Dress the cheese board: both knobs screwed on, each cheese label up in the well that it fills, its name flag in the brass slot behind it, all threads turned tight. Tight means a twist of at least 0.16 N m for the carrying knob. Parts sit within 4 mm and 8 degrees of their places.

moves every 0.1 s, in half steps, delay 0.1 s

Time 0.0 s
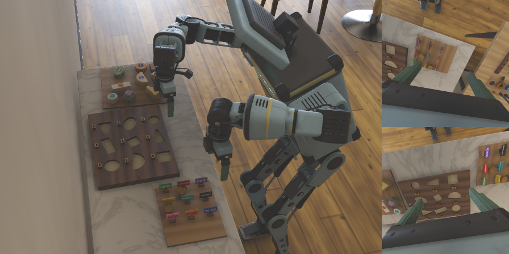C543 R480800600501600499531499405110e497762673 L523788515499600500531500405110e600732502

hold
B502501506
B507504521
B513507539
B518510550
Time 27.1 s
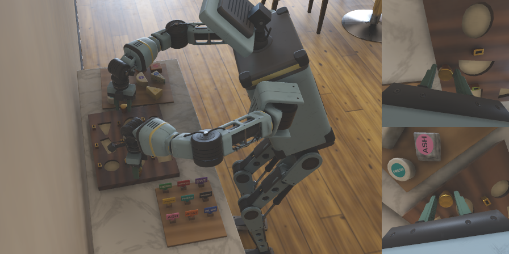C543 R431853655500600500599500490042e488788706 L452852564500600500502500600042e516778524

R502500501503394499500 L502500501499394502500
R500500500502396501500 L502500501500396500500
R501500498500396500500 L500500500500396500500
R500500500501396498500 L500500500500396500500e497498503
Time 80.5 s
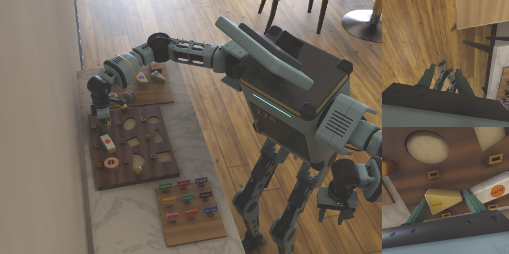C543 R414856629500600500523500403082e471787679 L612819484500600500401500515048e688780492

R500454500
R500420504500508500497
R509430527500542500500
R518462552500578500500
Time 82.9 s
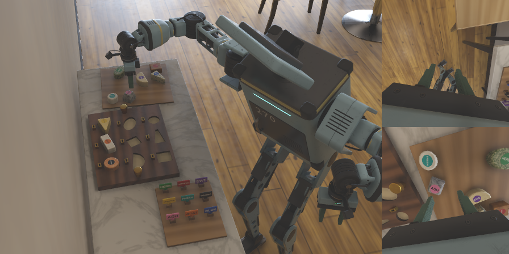C543 R437842691500600500500500600058e508785721 L612819484500600500401500515048e688780492

R519500555500586500500e536504518
R521500557500586500500e530508516
R519500555500586500500e533504515 Le500502500
R519502555500586500500e527498513
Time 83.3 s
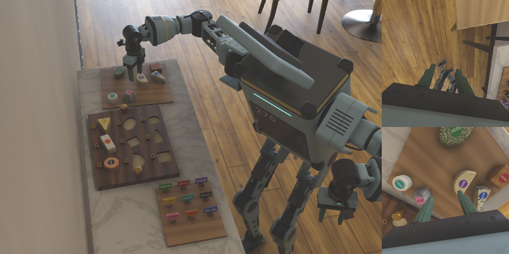C543 R441842702500600499554501584058e514786724 L612819484500600500401500515048e688780492

R520508553501582498500e528504511
R517508545500572500500e524502509
R511510528503544499500
hold
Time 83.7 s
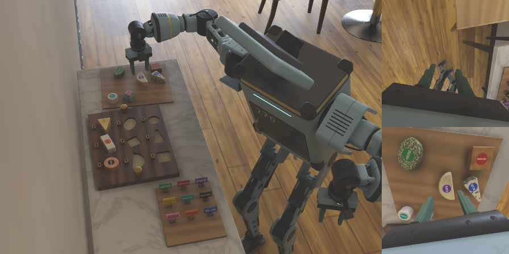C543 R445844712500600500590500543058e520786726 L613819484500600500401500515048e688780492

hold
hold
R500514500
R499528502
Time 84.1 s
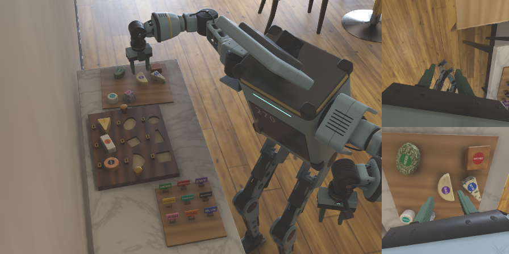C543 R445844712500600500591500541058e520786726 L612819484500600500401500515048e688780492

R497534501
R498534499
R500534500e498508499
R502532501e498510499
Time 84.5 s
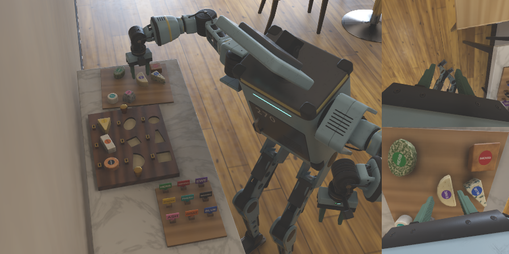C543 R445852713500600501591499541058e520787726 L612819484500600500401500515048e688780492

R500528500e498510499
R500522500
R498512499
hold
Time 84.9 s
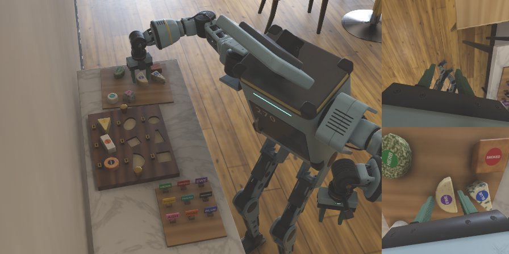C543 R445857713500600500591499541058e519788726 L612819484500600500401500515048e688780492

hold
R500500500499500502476
hold
hold
hold
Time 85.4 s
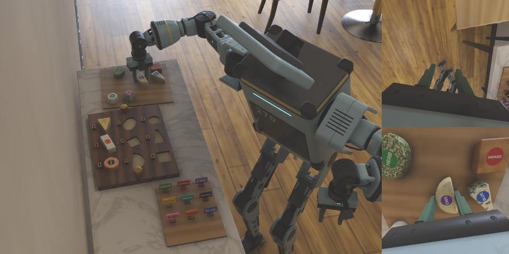C543 R445857713500600500591500541042e519788726 L613819484500600500401500515048e688780492

hold
hold
R500456500498500499490
R501414492498494499500
R505412455500472500500e500488500
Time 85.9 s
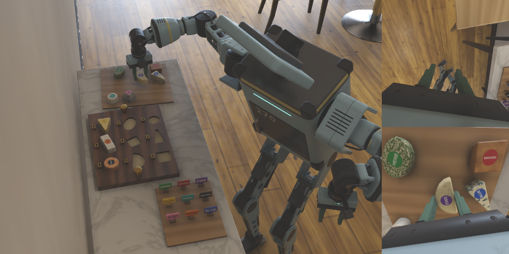C543 R445851713500600499591501541041e520787726 L612819484500600500401500515048e688780492

R508436413501446498500e483496493
R506464384501430498500e472498489
R508488374500422500500e460496482
R508500370500420500500e451498477
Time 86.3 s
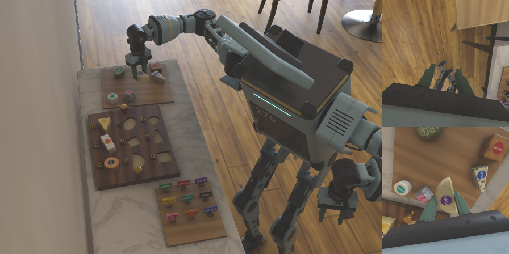C543 R446839693500600500567500574041e517785725 L612819484500600500401500515048e688780492

R510500371500420500500e444500472
R508496370498420499500e437496465
R509500368498418499500e429494455
R510500369500420500500e426498448
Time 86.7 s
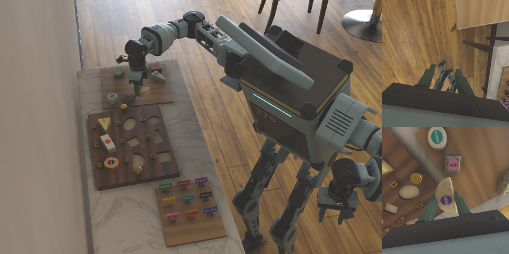C543 R448839666500600500513500599041e506785719 L612819484500600500401500515048e688780492

R510498371500420500500
R509498373500420500500
R510500371498420499500
R510500371498420499500
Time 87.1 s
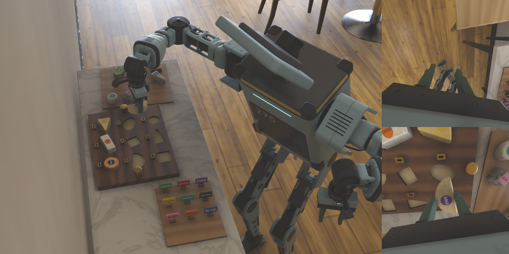C543 R450839638500600501454499589041e489784706 L612819484500600500401500515048e688780492

R508498370500420500500
R508498370500422500500e439492399
R510500369500420500500
R510498371499420502500
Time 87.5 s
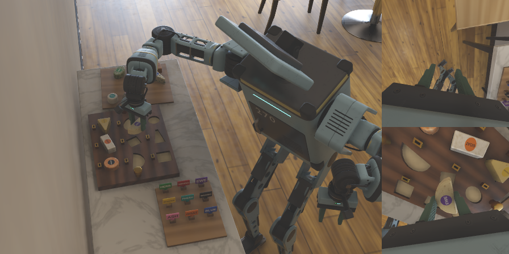C543 R451839610500600500412500548041e474783686 L612819484500600500401500515048e688780492

R509504377500424500500
R506518402498438499500
R505528431498458499500
R502520467499478502500
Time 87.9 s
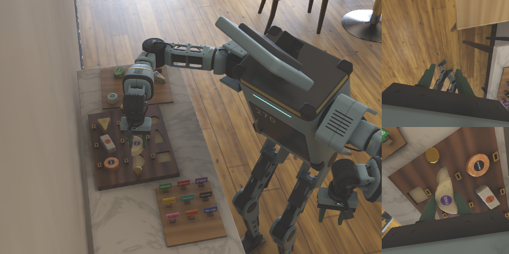C543 R453842586500600500400500499041e466783663 L612819484500600500401500515048e688780492

R502508490
R500500500
hold
R499502502
R499520502
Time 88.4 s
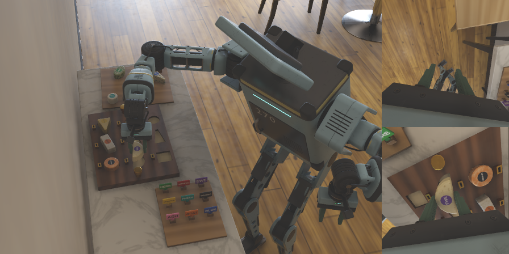C543 R453844583500600500400500492041e466784659 L612819484500600500401500515048e688780492

R499538502
R499540502
R500534500
R500528500
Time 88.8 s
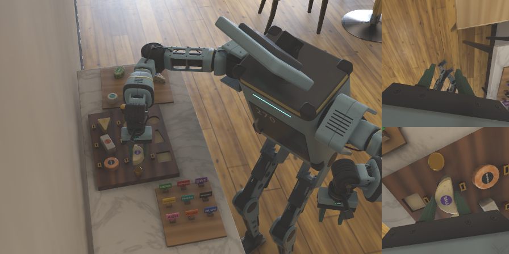C543 R453850584500600500400500493041e466787659 L612819484500600500401500515048e688780492

R500524500
R500516500
R500512500
R500508500
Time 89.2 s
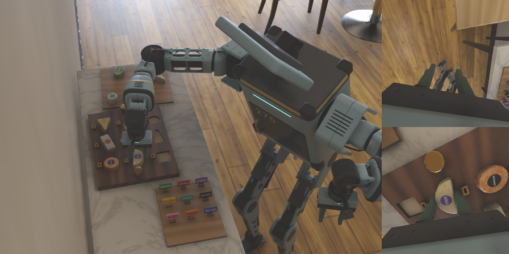C543 R453855583500600500400500493041e466789658 L612819484500600500401500515048e688780492

hold
hold
R499502502501500498510
hold
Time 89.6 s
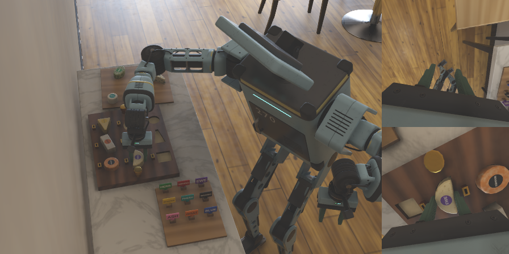C543 R453856583500600500400500493041e466789658 L613819484500600500401500515048e688780492

R500502500
hold
R500478500
R500438500
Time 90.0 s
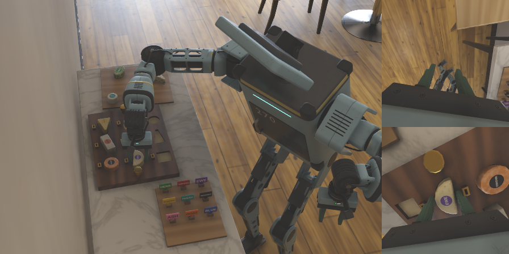C543 R453856584500600500400500493051e466789658 L612819484500600500401500515048e688780492

R496424526499504502500e504466529
R486444574500512500500
R477472609500516500503
R474490621500518500500
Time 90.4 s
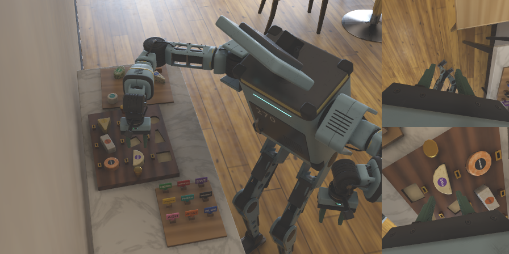C543 R451843594500600500400500498052e467784666 L613819484500600500401500515048e688780492

R474498621500518500500
R474502621501518498500
R474500621501518498500
R476500622500518500500
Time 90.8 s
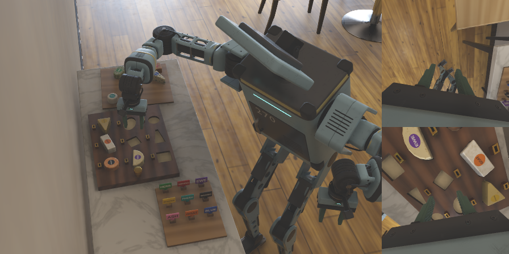C543 R445842623500600500401500513054e478784692 L613819484500600500401500515048e688780492

R475502624500518500503
R475502624500518500500
R474500621503518499500
R474500621503518499500
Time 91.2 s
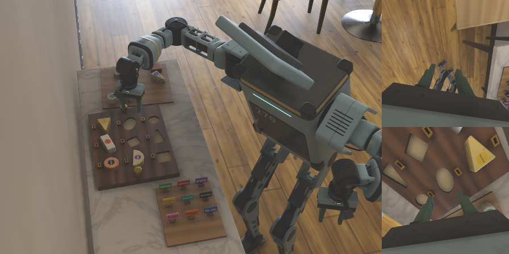C543 R441842646500600499403500525057e487784705 L612819484500600500401500515048e688780492

R475500619500516500500e547504544
R474502621500518500500e547508540
R477504609500516500500
R483508588500512500500
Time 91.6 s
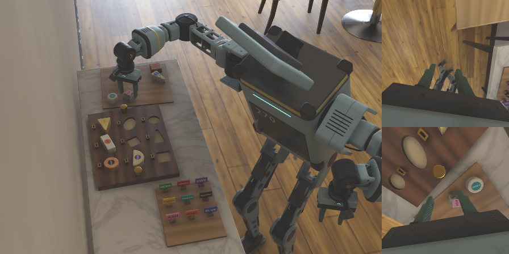C543 R435842672500600499407500537057e498784714 L613819484500600500401500515048e688780492

R489510556502508501500
R495506524502504501500
hold
hold
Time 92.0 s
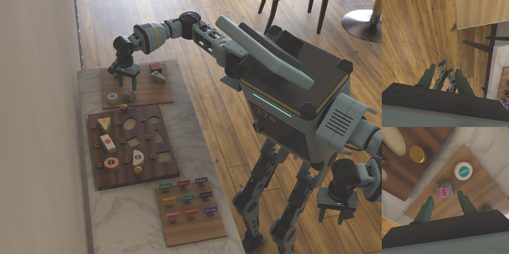C543 R433844682500600500409500542057e502784717 L612819484500600500401500515048e688780492

hold
hold
hold
R501498498
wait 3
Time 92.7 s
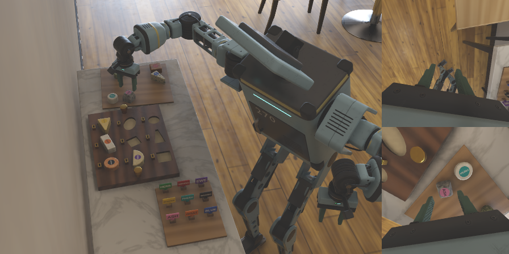C543 R434844682500600500409500542057e502784717 L612819484500600500401500515048e688780492

R501514498500502500500
R501528498500504500500
R501534498
R501534498
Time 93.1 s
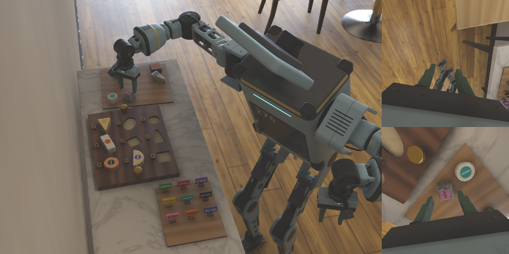C543 R434848681500600500410500543057e501784717 L612819484500600500401500515048e688780492

R500534500
R500532500
R500528500
R500522500
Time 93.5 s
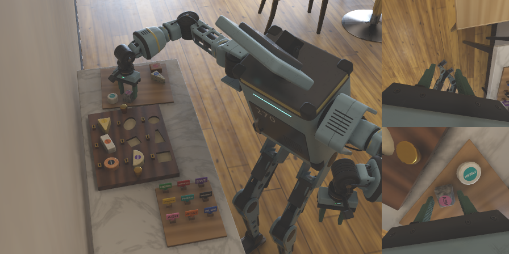C543 R434855681500600500410500543057e501784716 L612819484500600500401500515048e688780492

R500512500
hold
R500500500
R500500500500500500477
hold
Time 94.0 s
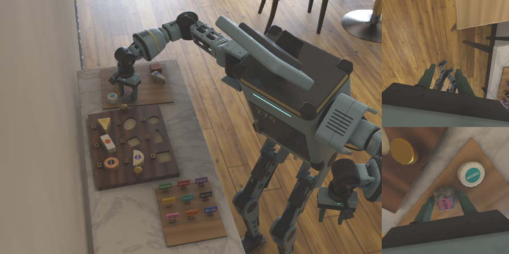C543 R434857681500600500410500543057e500784716 L612819484500600500401500515048e688780492

hold
hold
hold
hold
R500456500e507504505
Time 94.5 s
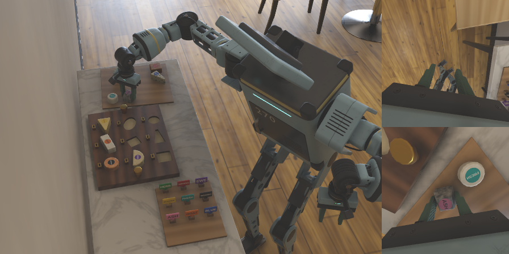C543 R434857681500600500410500543043e500784716 L612819484500600500401500515048e688780492

R500416494500502500500e512506509
R508414458500510500500
R516436416500518500500
R520468388501522498500
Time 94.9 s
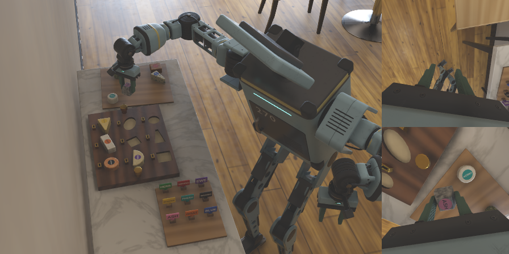C543 R435842675500600500412500548043e501784716 L613819485500600500401500515048e688779492

R520488377500526500500
R523500376500528500500
R523500376500528500500
R522498373498526499500
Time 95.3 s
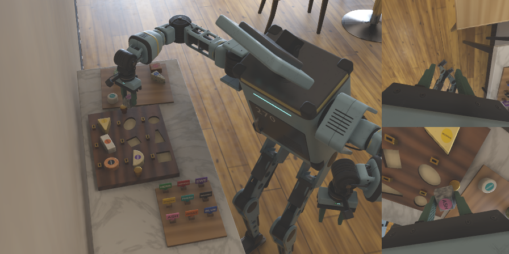C543 R439840649500600500423500564043e491784708 L612819484500600500401500515048e688780492

R522500373498526499500
R523500376499528502500
R522502382499526502500
R517516406500520500500
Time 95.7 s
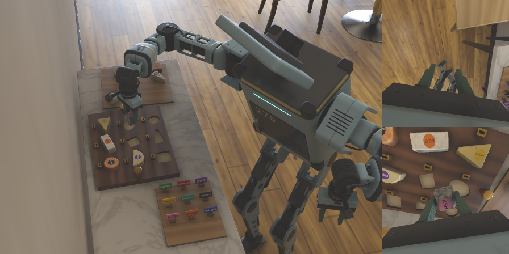C543 R444840622500600500437500578043e479784693 L612819484500600500401500515048e688780492

R510530435500514500500
R504522467498508499500e488500476
R503508488
hold
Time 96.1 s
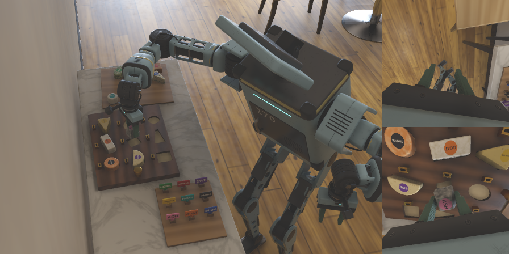C543 R445844610501600500444500583043e472785682 L612819484500600500401500515048e688780492

hold
R499516502
R500534500
R500540500502498501500
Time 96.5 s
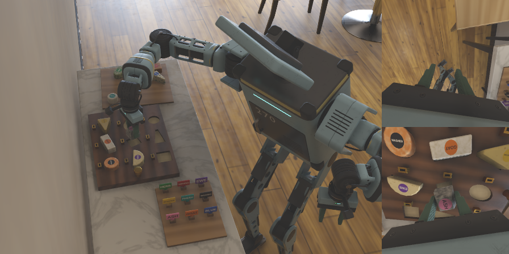C543 R446848610501600500444501583043e472786682 L612819484500600500401500515048e688780492

R500532500
R500526500
R500522500
R500518500
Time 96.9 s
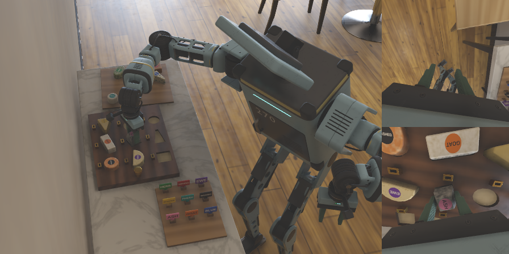C543 R446854610500600500444500583043e472787681 L612819484500600500401500515048e688780492

R500514500
hold
R500502500
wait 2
R500502500500500500511
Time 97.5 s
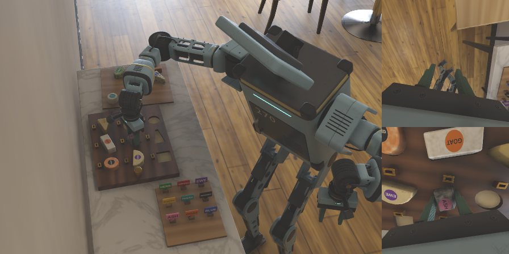C543 R446856610500600500444500583043e472788681 L613819484500600500401500515048e688780492

hold
hold
hold
R500476500
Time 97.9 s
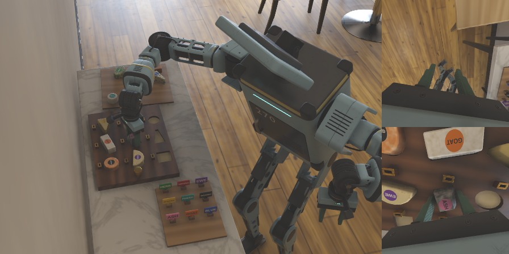C543 R446856610500600500444500583054e472788681 L612819484500600500401500515048e688780492

R500434500
R493420529499508502507
R481446581500518500500
R472478620501526498512
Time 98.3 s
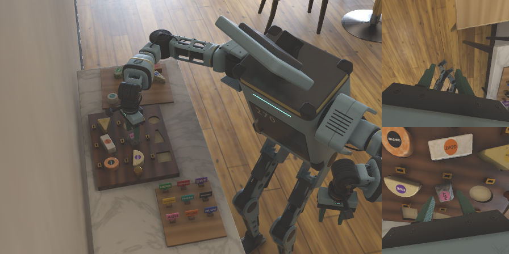C543 R445845612499600500445500584056e473785684 L612819484500600500401500515048e688780492

R468494631500530500500
R469500630500530500506
R470500626500530500500
R470500626500528500507
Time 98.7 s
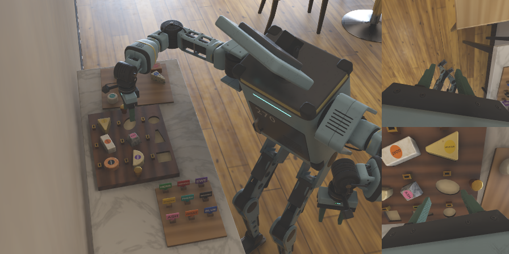C543 R438842642500600500466500594074e487784704 L612819484500600500401500515048e688780492

R469500628500528500500
R469500628500528500506e542502540
R469500628500530500500e536508533
R470502626500530500503
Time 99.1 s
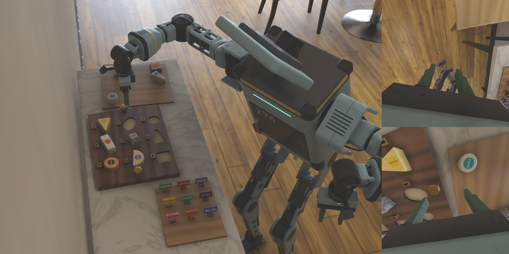C543 R432842670500600499487501599087e497784713 L612819484500600500401500515048e688780492

R470500626502528501500
R470502626503528499500
R468500625500530500500
R468500625500530500500e497502497
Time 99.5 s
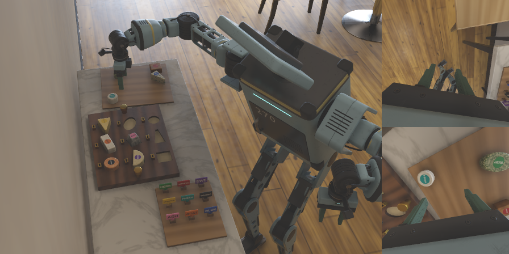C543 R426842697500600499509501600090e500784716 L613819484500600500401500515048e688780492

R468500625502528501500e485504488
R471504613502526501503e476502480
R477510592502522501500e469500475
R485510561502514501500e472502478
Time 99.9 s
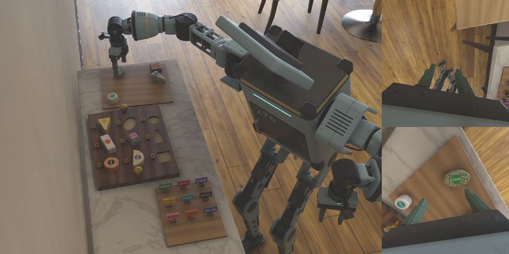C543 R421842720500600499527501596093e497784713 L612819484500600500401500515048e688780492

hold
R497500503
hold
R498500499
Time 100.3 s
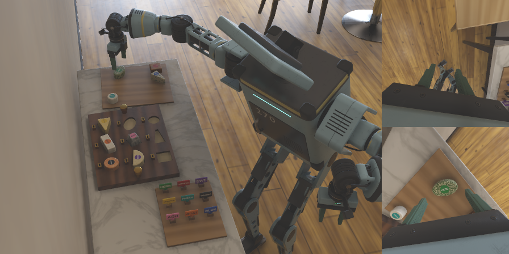C543 R419844728500600500533500594093e494784710 L612819484500600500401500515048e688780492

hold
hold
hold
R497514501
